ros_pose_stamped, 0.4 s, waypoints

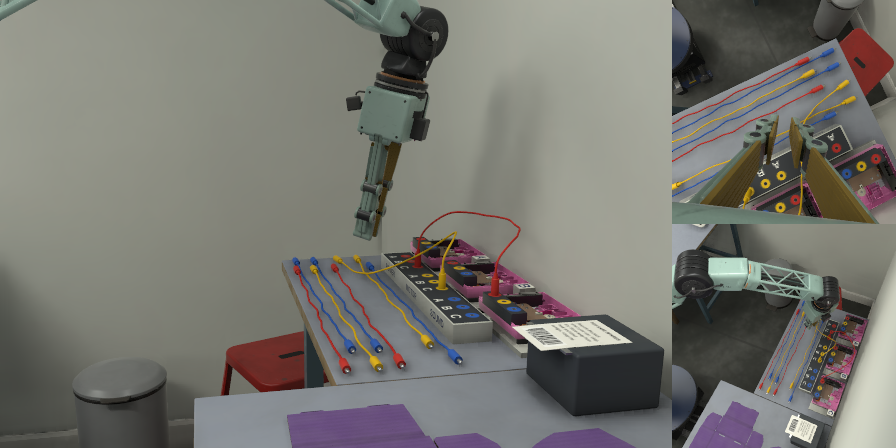R 838 530 117, -19 12 -97, 56 83 -1, 21. Base. Camera 550 -660 385, 19 96 -21, 98 -19 0
pose: {position: {x: 0.8380, y: 0.5296, z: 0.1169}, orientation: {x: -0.289, y: -0.950, z: -0.029, w: 0.111}}
gripper: {position: 0.0206}
base: {forward: 0.0000, left: 0.0000, turn_left: 0.000}

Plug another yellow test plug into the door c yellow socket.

pose: {position: {x: 0.8273, y: 0.6022, z: 0.1051}, orientation: {x: -0.438, y: -0.843, z: -0.141, w: 0.277}}
base: {forward: -0.0001, left: 0.0001, turn_left: 0.000}
